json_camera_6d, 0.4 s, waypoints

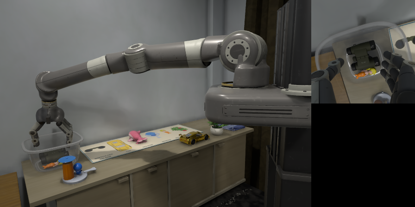R -472 174 1000, -9 93 35, 96 -2 29, 111, tips 0 -68 176, 30 66 178, 0 66 178, -30 66 178. Base. Camera 421, -4 -98 -17
{"arm": {"position": [-0.472, 0.174, 1.000], "rotation": [-0.277, -0.365, 0.889, 0.957, -0.019, 0.291], "gripper": 0.111, "thumb": [0.000, -0.068, 0.176], "index": [0.030, 0.066, 0.178], "middle": [0.000, 0.066, 0.178], "ring": [-0.030, 0.066, 0.178]}, "base": [0.000, 0.000, 0.000]}

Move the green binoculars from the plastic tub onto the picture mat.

{"arm": {"position": [-0.468, 0.191, 1.006], "rotation": [-0.554, -0.366, 0.748, 0.831, -0.190, 0.522], "gripper": 0.111, "thumb": [0.000, -0.068, 0.176], "index": [0.030, 0.066, 0.178], "middle": [0.000, 0.066, 0.178], "ring": [-0.030, 0.066, 0.178]}, "base": [0.000, 0.000, 0.000]}
